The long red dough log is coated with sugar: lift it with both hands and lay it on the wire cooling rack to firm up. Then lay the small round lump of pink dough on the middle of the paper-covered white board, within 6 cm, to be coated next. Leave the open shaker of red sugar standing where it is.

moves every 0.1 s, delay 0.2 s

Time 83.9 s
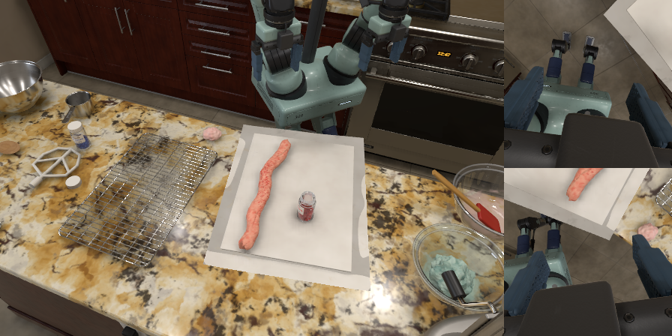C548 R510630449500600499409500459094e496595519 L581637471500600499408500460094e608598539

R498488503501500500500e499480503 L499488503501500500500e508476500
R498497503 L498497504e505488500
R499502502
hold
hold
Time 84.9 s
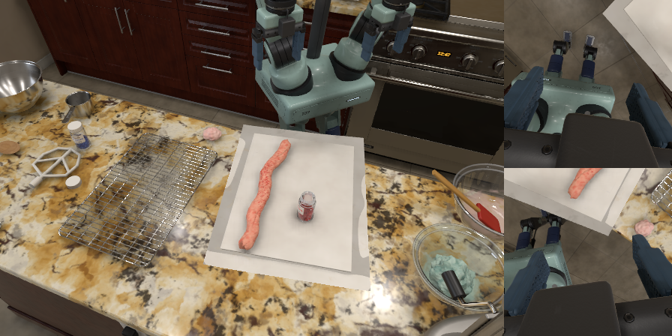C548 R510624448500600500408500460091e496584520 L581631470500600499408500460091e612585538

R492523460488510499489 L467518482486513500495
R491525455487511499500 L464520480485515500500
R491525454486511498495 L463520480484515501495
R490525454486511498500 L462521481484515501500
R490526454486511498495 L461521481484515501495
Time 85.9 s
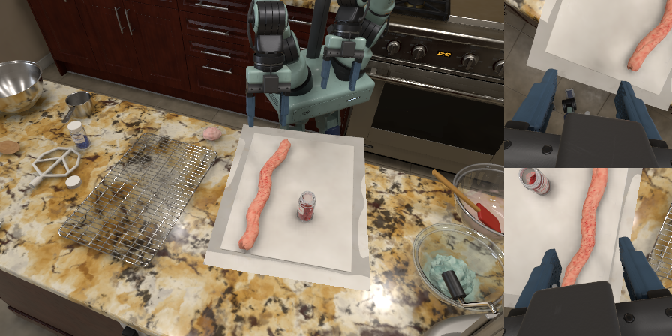C548 R503645411499593464401495490066e498586508 L551649455492591459400492503066e605586536

R488537449488510499500 L457532479486514500500
R489539451489509499500 L457534481487513500500
R489540452489509499500 L459535482488511500500
R489540456490508499500 L462535483489510501500
R491536459491507499500 L465532485491509501500
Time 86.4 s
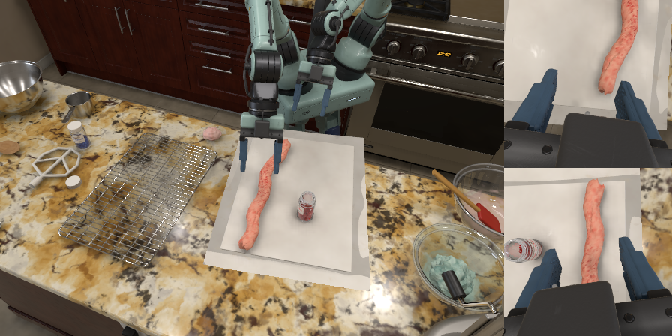C548 R499662389494586449400497507066e500592493 L531663445481580443404496526066e594589528

R492530467493505500500 L472526487492507501500
R494522475494504500500 L478520490494505500500
R496513485 L488511494496503500500
L495505497
hold
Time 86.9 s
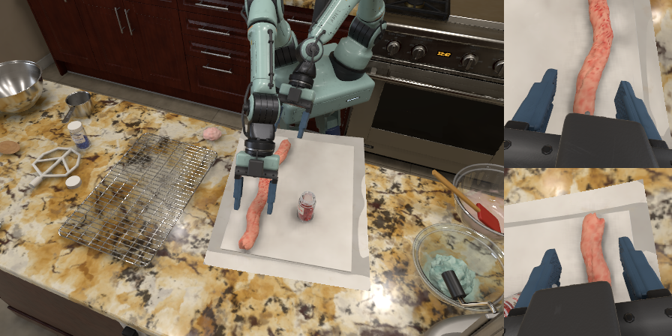C548 R495676373490580440401500516066e503601479 L518676439474573437407499538066e579595523

L500500500
hold
R500502499500500500497 L499502499500500500497
R500513496 L498514496
R499527493500500500495 L496527493500500500495
R499535493 L496535494
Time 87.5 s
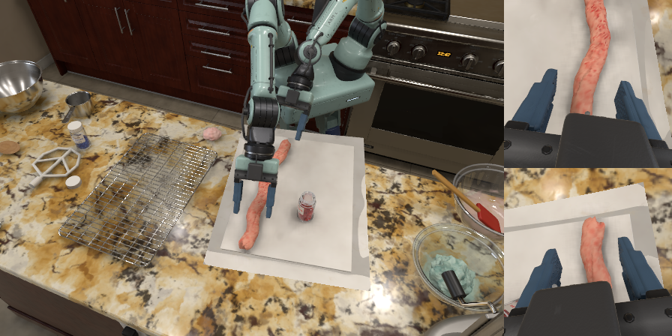C548 R495677372490579439401500516063e503602477 L517676439473572436408500539063e577595523

R499534495 L497533495
R500525498 L499525499
R500517500 L500517500
hold
R500504501500500500497 L500503500
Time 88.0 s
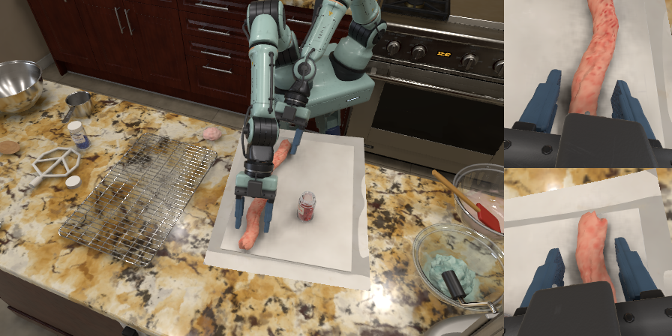C548 R495689370490579440401500516058e504608472 L516689437473572436408500539058e566601523

R500501500500500500497
hold
hold
R501500500500500500465 L500500500499500500462
hold
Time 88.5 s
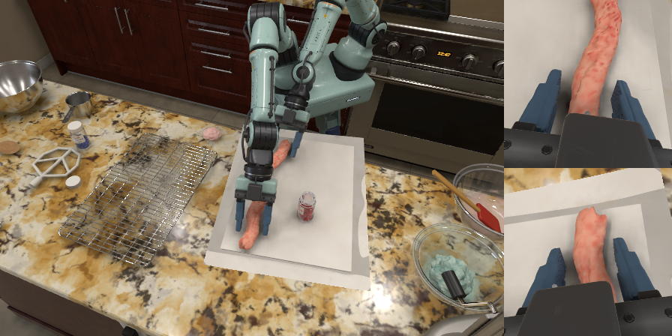C548 R495691370490579439401500516055e504609471 L516691437473572436408500539058e562602524

hold
hold
hold
hold
hold
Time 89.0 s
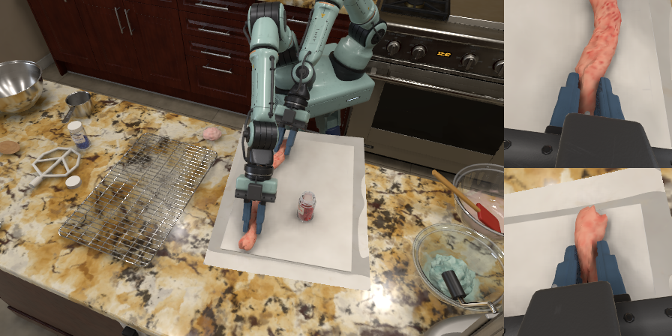C548 R495691370490579439401500516021e504608471 L516691437473572436408500539021e560602526

R501485503 L499486497
R501469506501501499500 L499469493501499500500
R503450507500501499497 L499449490
R502441509500502499496 L499440492501499500500
R495438510500504500500 L493438494500500500497
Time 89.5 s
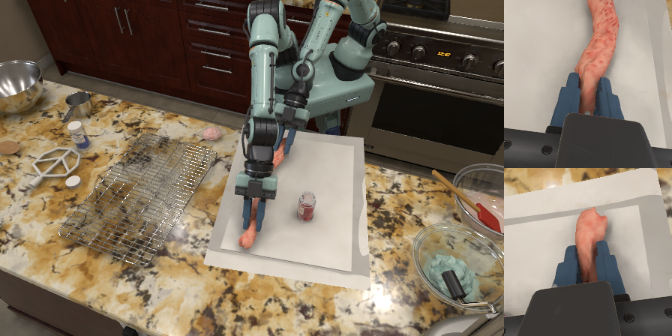C548 R495687371490579440401500516021e504606473 L515687436473572436408500538021e567600522

R483441510499506500500 L486442496499502500496
R465455512498508501500 L475456498498505501509
R450470514498511501500 L466470500497508502497
R439485515498513501497 L459485502496510503500
R434493515497513501496 L457492502495510503500
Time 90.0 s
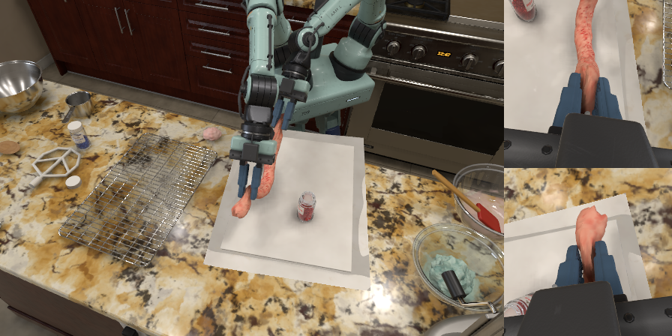C548 R490662375486578439403500523017e502597483 L511662433472571436408500540019e580597519

R433497515496513501500 L456497503495510503500
R434499516496513501500 L456499503496510503500
R434499517496514502500 L455500503496511504500
R435499517497514502500 L456500502496511504497
R453499512498510502500 L469500501497508503500
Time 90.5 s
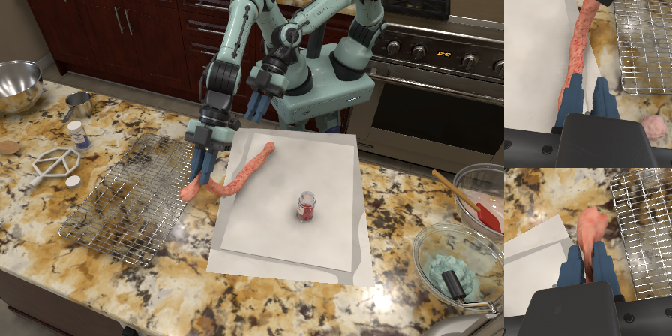C548 R462658382473575440409501542014e497596487 L492657434460566437415499553015e573602516

R476500506 L484500500498504501497
hold
L501499500500500500497
hold
hold
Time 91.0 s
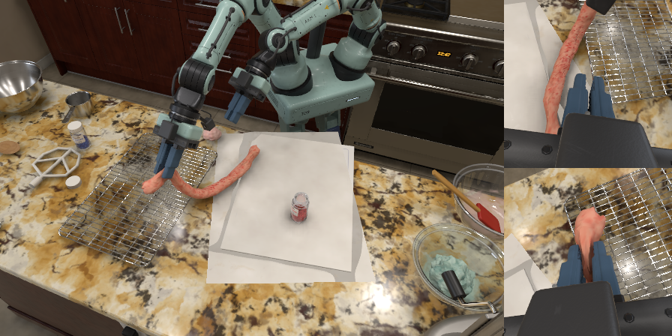C548 R444658386464573442415500553014e494598487 L480657434451562439421499562007e568607513

R500500500500500500497 L500500500
R500499500500500500496
L500500500
hold
R500500500
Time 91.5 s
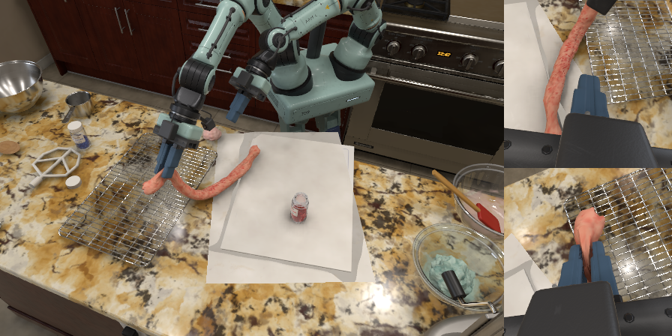C548 R444658386464573442416500554012e494598487 L480657434451562439421499561000e569607513

hold
hold
hold
Re494501503
hold
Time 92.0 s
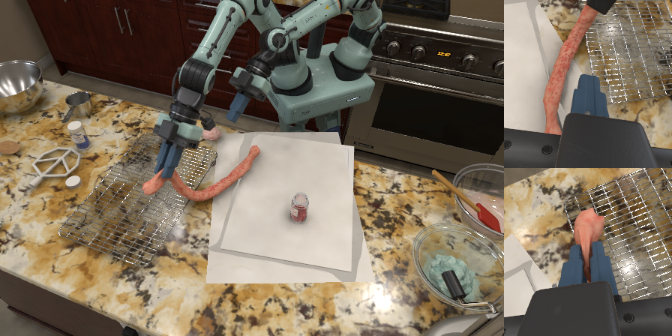C548 R444658386464573442416500554011e494598487 L480657434451562439421499561000e568607513

Re489501505
hold
Re489502505
hold
Re488503505
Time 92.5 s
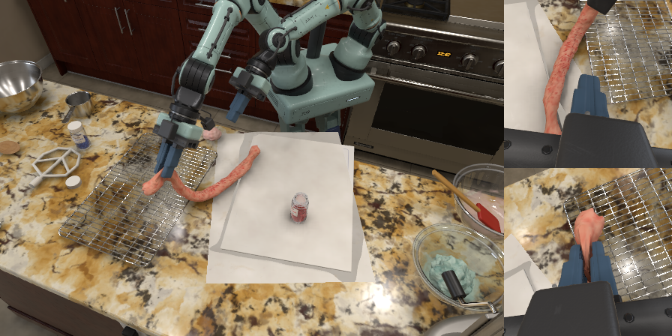C548 R444658386464573442416500554011e491598488 L480657434451562439421499561000e569607513

L499500501500500500540
R498508506499502500500e491500506 L500500500500500500540
R496523514499505501500 L500500499500500500540
R491538524498508501500 L500500500500500500536
R489547529498510502500
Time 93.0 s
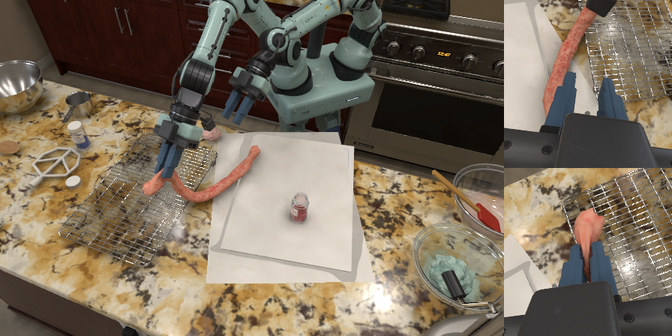C548 R443659387463573442416501555011e487599490 L480657434451562439421499561040e568607513

R490551527498509501500
R493552520499507501500
R497545512499504500500
R499534506
R501521502
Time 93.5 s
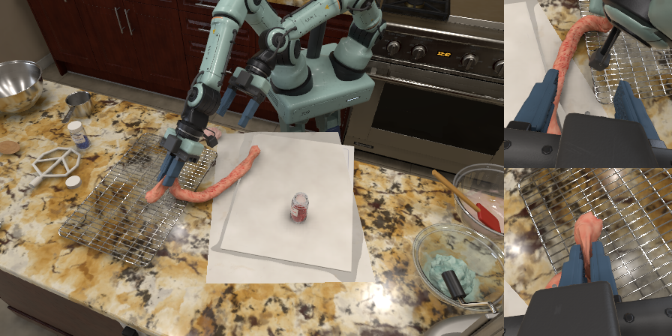C548 R439680398454570446424500565011e488599490 L480657434451562439421499561064e568607513

hold
hold
hold
hold
L502502499
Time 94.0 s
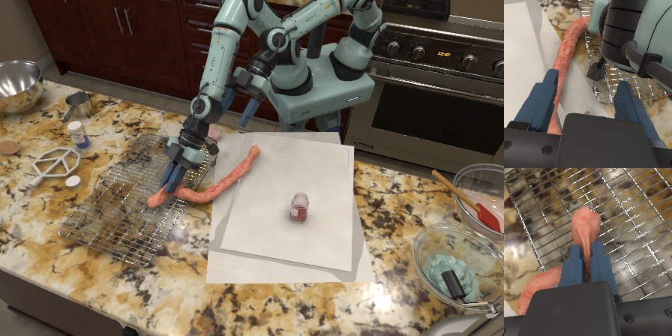C548 R439687399454570446424501565011e489601486 L480657434451562439421499561064e568607513

L510513498502495498500
L521527496504490496500
L529540496506485495500
L532548494507484494497
L524552493506487495500
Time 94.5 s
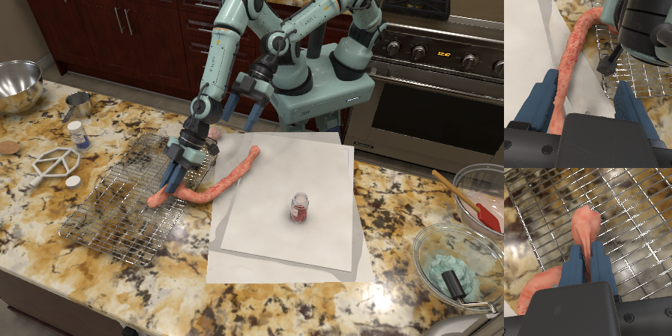C548 R439687399454570446424501565011e489601486 L485663433458565437417499555064e568607514

L515554492504491497497
L506548494502495499500
L502539496501498499497
L500526498
L500517499500500500497
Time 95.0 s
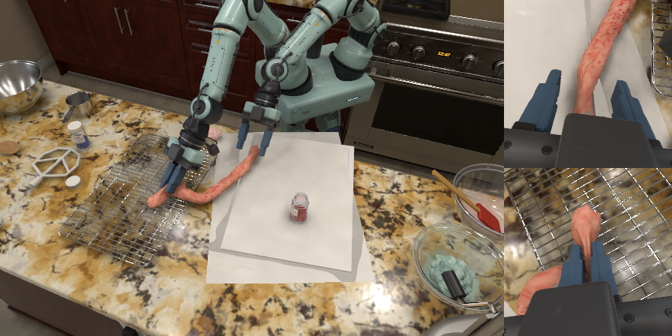C548 R439687399454570446424501565011e489601486 L493685431471572436409500541055e561612514

L500509499
L500504500500500500497
hold
L500500500500500500497
hold
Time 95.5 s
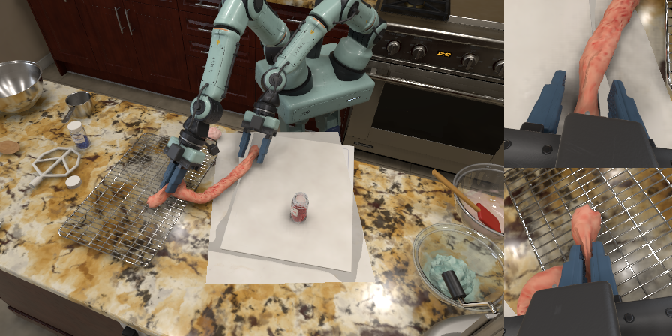C548 R439687399454570446424501565011e489601486 L493691430471572437409500541049e558615513

L500500499500500500497
hold
L500500499500500500497
hold
L500500500500500500497
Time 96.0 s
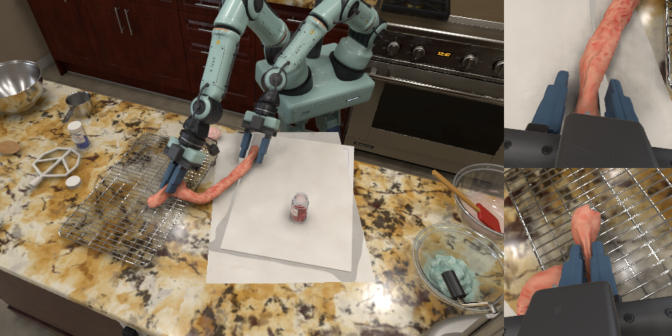C548 R439687399454570446424501565011e489601486 L493691430471572436409500541040e558615513

hold
L500500500500500500497
hold
L499501500500500500497
hold
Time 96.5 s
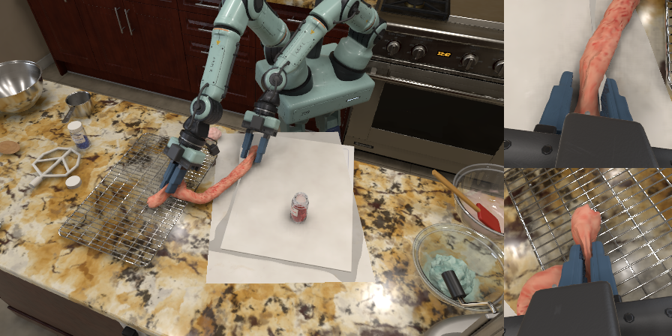C548 R439687399454570446424501565011e489601486 L493691430471572436409500541034e558615513

L500500500500500500497
hold
L500500500500500500497
hold
L500501499500500500497
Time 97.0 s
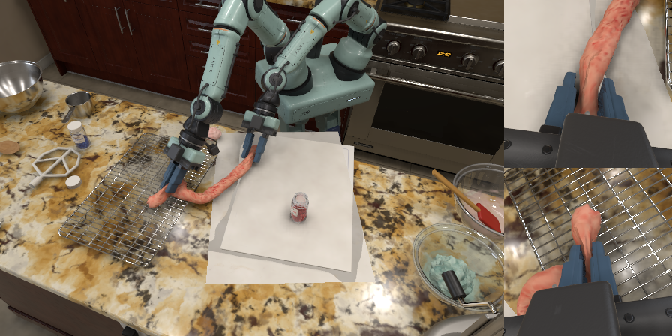C548 R439687399454570446424501565011e489601486 L493691430471572436409500541025e558615513

L500500499
L500500499500500500497
hold
L500500500500500500497
hold
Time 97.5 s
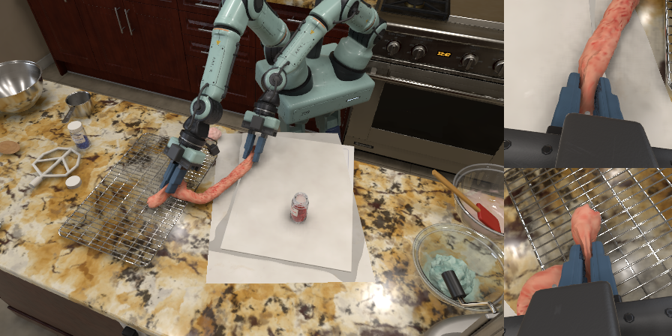C548 R439687399454570446424501565011e489601486 L493691430471572436409500541020e558615513

hold
hold
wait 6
L500501500500500500497
L500501500500500500496
hold
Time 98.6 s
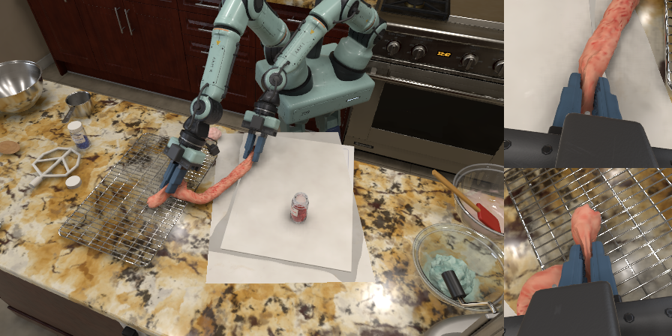C548 R439687399454570446424501565011e489601486 L493691430471572436409500541018e558615513

hold
hold
hold
hold
hold
hold
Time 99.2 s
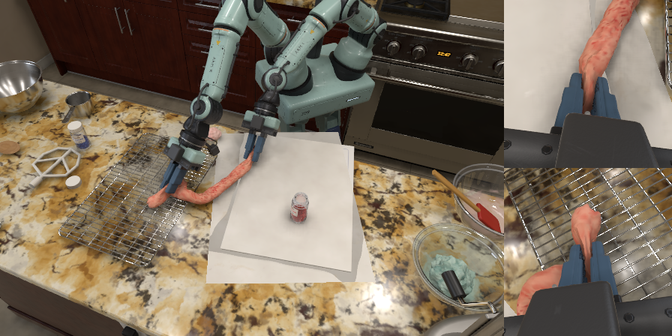C548 R439687399454570446424501565011e489601486 L493691430471571436409500541015e558615513

hold
R500492497500501500497 L501490497500502500500
R502483493 L502479493500504500500
R504470489501502500500 L505465489499506501500
R506462488501502500500 L506456488498507502500
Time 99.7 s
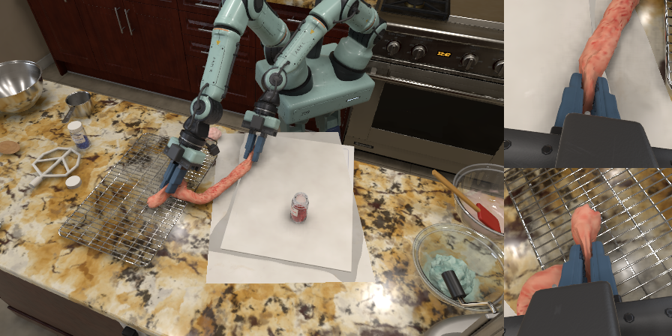C548 R439687399454570446424501565011e489601486 L493691430471572437409500542015e559614513

R508457488501502499500 L507452488497508502500
R508456487501502499500 L507450487497509502497
R508455487501502499496 L507450486497509502496
R508455486501503500500 L507450486497509502508
R507457487 L507453488498509501508
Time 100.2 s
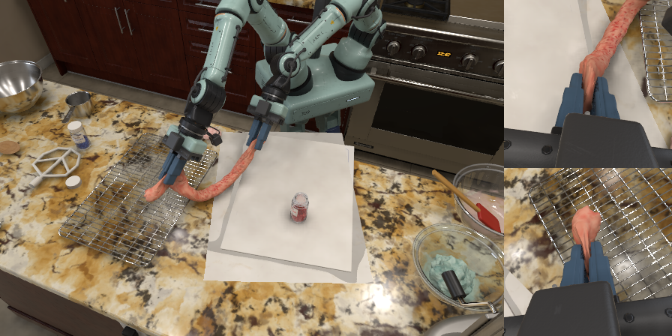C548 R442671393453571448426500568008e490598489 L496672425463569438414500552014e571610509

R506463489501502500500 L506459490498507501500
R504476493 L504474493499505501500
R502489497500501499508 L501488497
hold
R500500500500500500508
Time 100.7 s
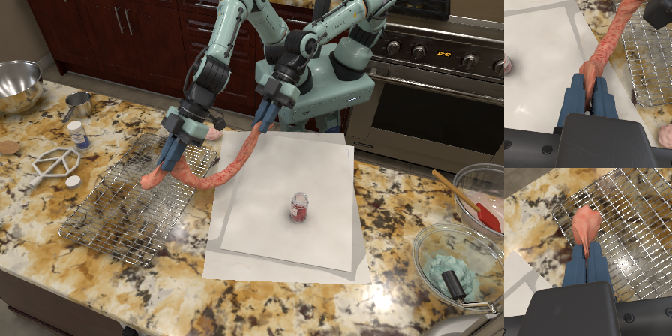C548 R445653388451572451429499570005e491598489 L498653420454566441421500562012e580610506

hold
hold
hold
hold
hold
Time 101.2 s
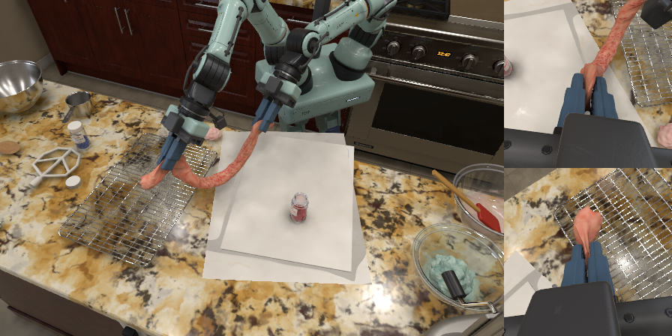C548 R445653388451572451429500570007e491598488 L498653420453566441422500562012e581610506

hold
hold
R481499504499501501500 L480499506498503502500
R463499509498502501500 L460499512497505503500
R447499513498503501500 L442499519496508504508
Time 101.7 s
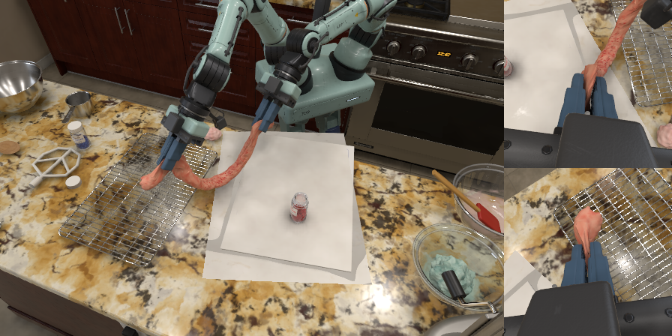C548 R445653388451572451429500570007e491598488 L498653420453566441422500562012e581610506

R443499514498503501500 L436499520496508505500
R442500514498504502500 L436500520495509505500
R443501513497504502500 L437502520496509506500
R443507512498504502500e476518497 L438507519496509505500
R444515509498503502500 L441514517496508505500
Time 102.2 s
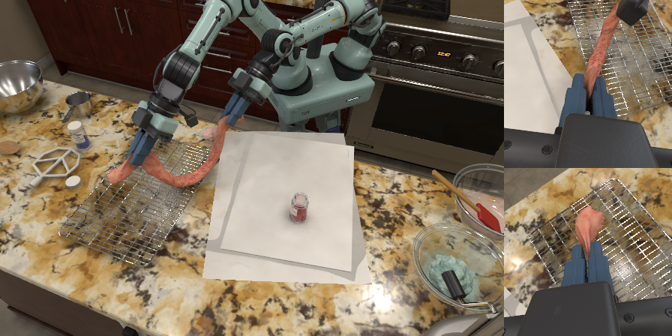C548 R424653392448570451432500573007e486601488 L475652427444560444429499570010e567616506

R452530502498503501500 L455529511496506504500
R463543493 L472543504497504503500
R475553485499501501500 L489553497
R481556480 L498557492500501501500
R485554478 L502555491
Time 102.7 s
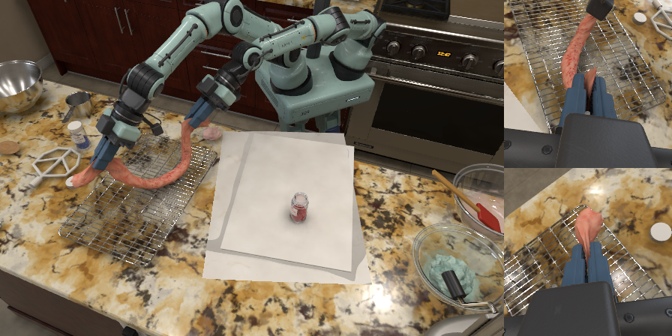C548 R401662394445568452436502576007e475612484 L452662433434553447437499578010e552630507

R485547478 L503549491
R488536482 L502538494
R492525487 L502527495500500499508
R496514493500500500508 L501515497
hold
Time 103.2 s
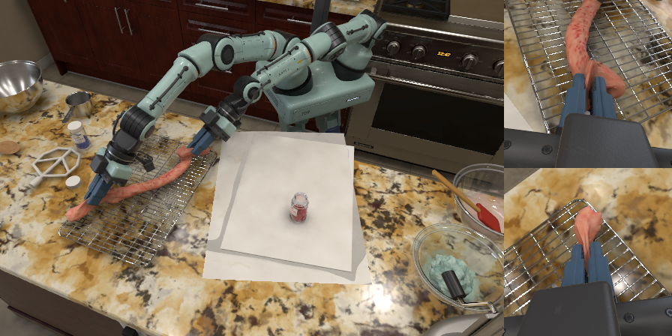C548 R393684385444568452436501577007e469633474 L452684429433552448438498578010e551640504

hold
hold
hold
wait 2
R500503500500500500538 L500503500501500499537
hold
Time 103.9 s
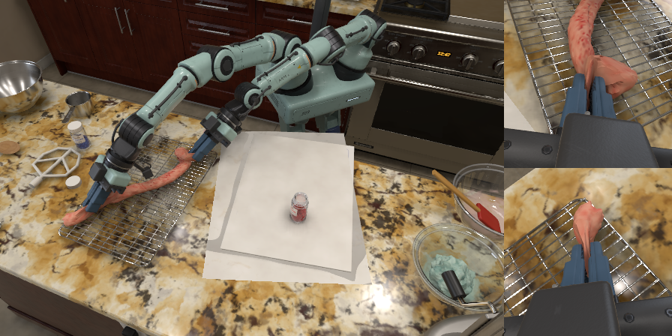C548 R392687384444567452436501577008e469638472 L453687429433552447438499578009e551643504

R500502500
hold
R504493503500500499500 L504494504
R509480509501500499500 L513482508501499499500e514468500
R517470516502500498503 L527470512501498499500
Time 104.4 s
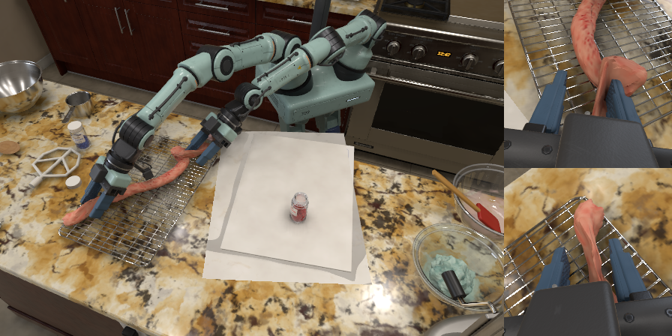C548 R393688384444567452436501576046e469638472 L453687428433552448438498578046e551643504

R524467524503500497500 L541463514502496498503
R528473528504500495505 L551467515504495497505
R529481530504500494500 L557472515505494497500
R530488531505501494505 L559478515506493497504
R531491532505501494500 L561480515506493496500
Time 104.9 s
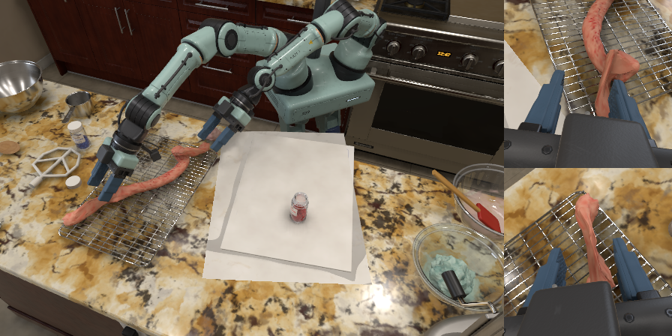C548 R400677391446570454436501576054e473620479 L465676433436555446435498576051e560621507

R531492532506500493505 L562481515506492496503
R530494532506500493500 L562483515506492496500
R530496532506500493505 L562484515507492496504
R531497533506500493500 L562485515507493496500
R532498533506500493504 L563486515507493496503
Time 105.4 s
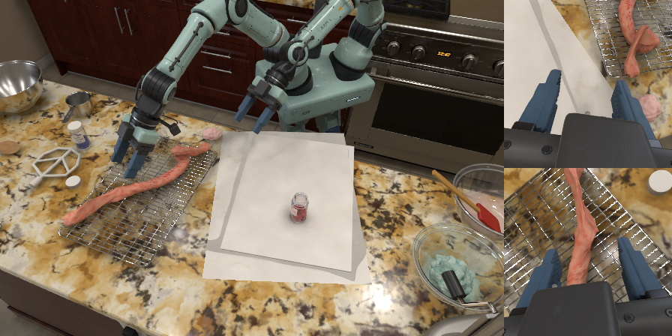C548 R413672406453579460436501577064e480604490 L493666440445562445426495567058e577600517

R532499534506501492500 L563487515506493495500
R532500534506501492504 L563488516506492495500
R532501535506500492500 L563489515506492495500
R534503535506500493500 L563491516507492496504
R535505536507500492500 L564493515507492496500
